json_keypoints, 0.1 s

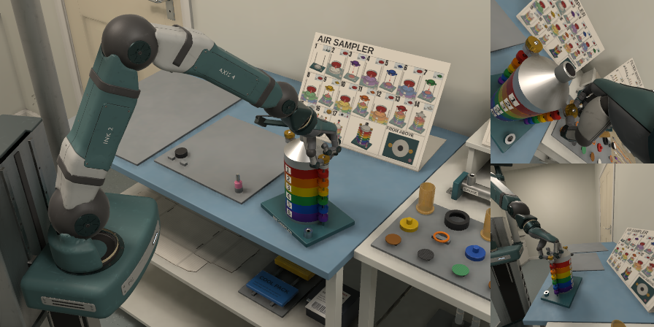R 482 375 201, 20 -12 -97, 52 85 0, 8, tips 17 31 105, 18 63 107, 6 43 69. Base. Camera 658 -907 1085, -23 80 -56, 97 24 -6
{"arm": {"points": [458.3, 389.2, 317.8, 475.0, 362.8, 201.1, 489.3, 386.4, 201.0], "thumb": [16.7, 30.7, 105.3], "index": [17.9, 63.2, 106.5], "middle": [6.4, 43.5, 69.2]}, "base": [0.0, 0.0, 0.000]}

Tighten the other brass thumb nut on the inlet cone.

{"arm": {"points": [463.4, 387.8, 319.9, 474.4, 366.9, 201.8, 486.1, 383.2, 201.7], "thumb": [20.9, 54.2, 92.3], "index": [22.8, 39.5, 92.5], "middle": [6.3, 43.5, 66.2]}}
